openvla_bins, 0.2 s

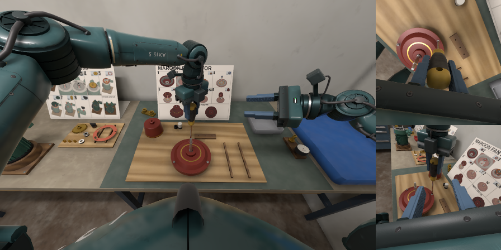R 191 -58 409, -88 -7 47, 29 -86 42, 50. L 14 -45 509, 0 71 70, 75 -46 48, 32. Base. Head 0 45. Camera 1337, 0 -71 -70

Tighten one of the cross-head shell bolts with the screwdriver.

128 128 128 128 128 128 115 128 129 128 128 188 187 43 128 128 128 128 128
